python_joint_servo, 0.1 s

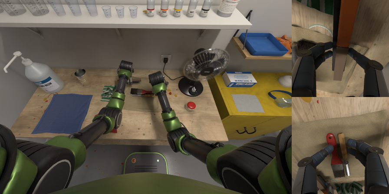R joints -20 17 100 -18 -80 -155, 593 -69 973, 0 -1 -100, -99 13 0, 32, tips 0 -25 146, 12 24 147, -12 24 147. L joints -9 33 70 -11 -64 -163, 723 135 943, 0 0 -100, 99 11 0, 31, tips 0 24 145, 12 -24 147, -12 -24 147. Torso joints 686. Base. Head 0 58. Camera 104 0 1677, 53 0 -85, 0 -100 0
right.servo_j([-0.354, 0.294, 1.737, -0.313, -1.398, -2.708])
right.gripper.move(0.032)
right.move_thumb(0.000, -0.025, 0.146)
right.move_index(0.012, 0.024, 0.147)
right.move_middle(-0.012, 0.024, 0.147)
left.servo_j([-0.164, 0.569, 1.216, -0.195, -1.109, -2.843])
left.gripper.move(0.031)
left.move_thumb(0.000, 0.024, 0.145)
left.move_index(0.012, -0.024, 0.147)
left.move_middle(-0.012, -0.024, 0.147)
torso.move(0.686)
base.move(0.000, 0.000, 0.000)
head.move(0.001, 1.013)

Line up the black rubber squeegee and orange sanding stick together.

right.servo_j([-0.374, 0.336, 1.658, -0.305, -1.361, -2.698])
right.move_index(0.012, 0.024, 0.146)
right.move_middle(-0.012, 0.024, 0.146)
left.servo_j([-0.145, 0.574, 1.207, -0.190, -1.104, -2.852])
left.gripper.move(0.017)
left.move_thumb(0.000, 0.016, 0.143)
left.move_index(0.012, -0.015, 0.144)
left.move_middle(-0.012, -0.017, 0.145)
